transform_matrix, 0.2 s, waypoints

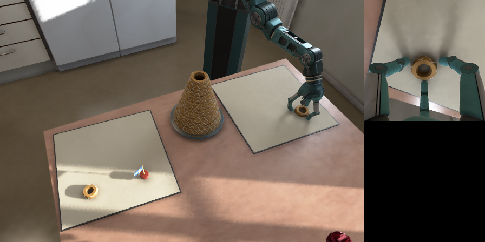R 346 534 20, 0 0 -100, -65 -76 0, 71, tips 0 -44 153, 38 22 152, -38 22 152. Base. Camera 1315 456 948, -56 -29 -78, -47 88 0
matrix: 0.762 -0.647 0.000 0.346 -0.647 -0.762 0.003 0.534 -0.002 -0.002 -1.000 0.020; gripper: 0.071; thumb: 0.000 -0.044 0.153; index: 0.038 0.022 0.152; middle: -0.038 0.022 0.152
base: 0.000 0.000 0.000

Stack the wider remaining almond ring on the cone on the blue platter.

matrix: 0.761 -0.648 0.004 0.346 -0.648 -0.761 0.000 0.534 0.003 -0.003 -1.000 0.020; gripper: 0.064; thumb: 0.000 -0.039 0.153; index: 0.034 0.020 0.152; middle: -0.034 0.020 0.152
base: 0.001 0.000 0.000
